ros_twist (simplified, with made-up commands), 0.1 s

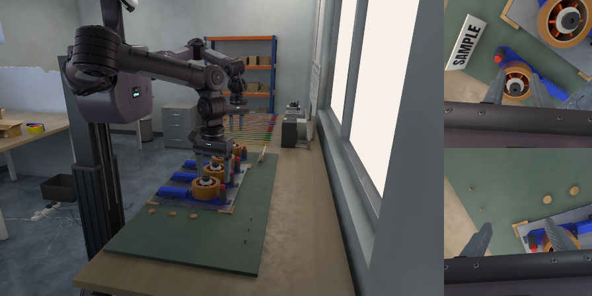R 481 -235 186, 0 1 -100, -97 24 0, 80. L 441 337 178, 0 -1 -100, -88 -48 1, 36. Base. Camera 698 -1017 551, -22 92 -32, 97 23 -1

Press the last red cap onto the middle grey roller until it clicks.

right_twist: {linear: {x: 0.001, y: -0.119, z: -0.002}, angular: {x: 0.00, y: 0.00, z: 0.00}}
right_gripper: {position: 0.080}
left_twist: {linear: {x: 0.000, y: 0.000, z: 0.000}, angular: {x: 0.00, y: 0.00, z: 0.00}}
left_gripper: {position: 0.036}
cmd_vel: {linear: {x: 0.000, y: 0.000}, angular: {z: 0.00}}
